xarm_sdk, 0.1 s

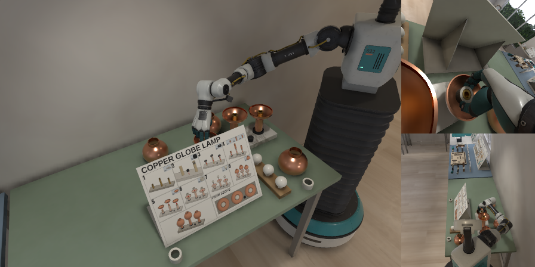R 472 -572 113, -1 0 -100, 98 20 -1, 35, tips 15 21 124, 24 70 126, 7 71 126, -10 40 63, -21 39 57. Base. Camera 1245 -203 857, -69 -35 -64, -42 91 -5
arm.set_servo_cartesian([471.8, -571.8, 112.5, -179.6, 0.1, 101.4])
arm.set_gripper_position(309)
arm.move_thumb(15.1, 21.1, 124.1)
arm.move_index(24.4, 70.4, 125.5)
arm.move_middle(6.7, 71.5, 125.6)
arm.move_ring(-9.6, 40.3, 62.6)
arm.move_little(-20.8, 39.0, 56.6)
base.move(0.0, 0.0, 0.0)

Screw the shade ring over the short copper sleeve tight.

arm.set_servo_cartesian([471.7, -571.7, 112.4, -179.7, 0.2, 81.1])
arm.set_gripper_position(176)
arm.move_thumb(16.8, 42.0, 119.1)
arm.move_index(22.7, 58.9, 122.7)
arm.move_middle(6.2, 58.9, 121.7)
arm.move_ring(-9.6, 40.3, 59.9)
arm.move_little(-20.0, 40.0, 54.1)
